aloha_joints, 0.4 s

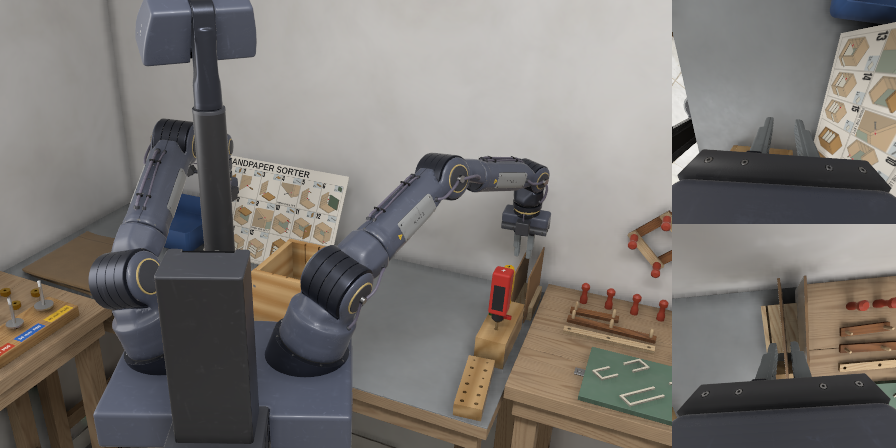R joints 36 55 -29 36 15 69 -27, 506 -671 165, 12 -6 -99, -42 -91 0, 19. L joints -21 63 -27 53 4 69 72, 634 121 176, -1 0 -100, 91 -40 -1, 30. Torso joints 581. Base. Camera -1112 -225 1019, 90 2 -43, 2 -100 0
[-0.366, 1.103, -0.469, 0.929, 0.073, 1.210, 1.259, 0.27, 0.620, 0.956, -0.510, 0.632, 0.256, 1.211, -0.479, 0.17, 0.581, 0.000, 0.000, 0.000]

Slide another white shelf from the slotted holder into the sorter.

[-0.366, 1.103, -0.469, 0.929, 0.073, 1.210, 1.259, 0.27, 0.647, 1.014, -0.491, 0.642, 0.267, 1.148, -0.490, 0.17, 0.581, 0.000, 0.000, 0.000]
